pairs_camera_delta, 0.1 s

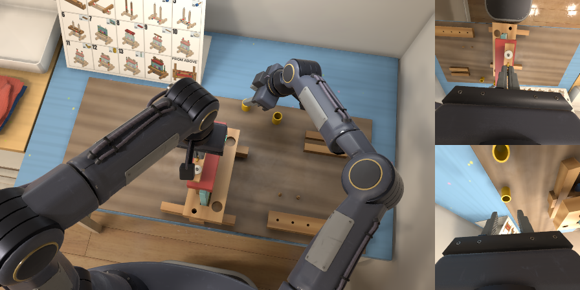R 93 -137 1181, -44 10 89, -42 85 -31, 42. L -39 15 889, 1 35 94, -98 -19 8, 3. Base. Camera 1166, -1 -35 -94

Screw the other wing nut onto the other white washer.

R: position x=+0 y=+0 z=+0 | L: position x=-4 y=+19 z=-8 grip=-2 | base forward=+0 left=+0 turn_left=+0.0
